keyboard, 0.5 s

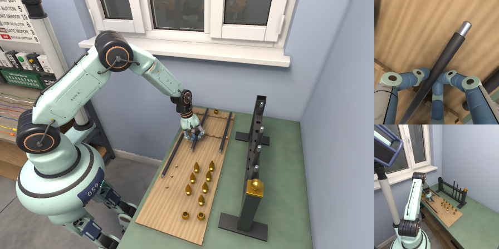R 2 755 737, 22 97 -7, -93 23 29, 8, tips 0 -20 146, 6 5 144, -6 6 143. Base. Camera 787, -3 67 74, 100 5 0

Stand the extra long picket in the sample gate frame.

> r33 w4 k12 q2 l6 x8 index 2 -2 0 middle -2 -1 1
